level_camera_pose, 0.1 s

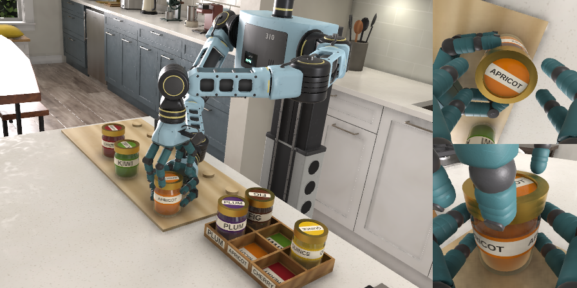R -68 523 933, -23 16 -96, -97 0 24, 59, tips 19 -37 131, 19 38 131, -19 38 131, -19 -37 131. L -69 466 927, 1 100 1, -62 1 -79, 71, tips 19 43 131, 19 -43 131, -19 -43 131, -19 43 131. Base. Camera 576, 3 38 92, 100 -9 0
R483631483477516404403500524059t500500500i500500500m500500500r500500500 L483616482501600501438501421071t500500500i500500500m500500500r500500500 B500500500

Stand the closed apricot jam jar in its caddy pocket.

R483631483477515404403500524044t500522495i500465491m500465490r500533490 L483618482500600500438500421071m500499500
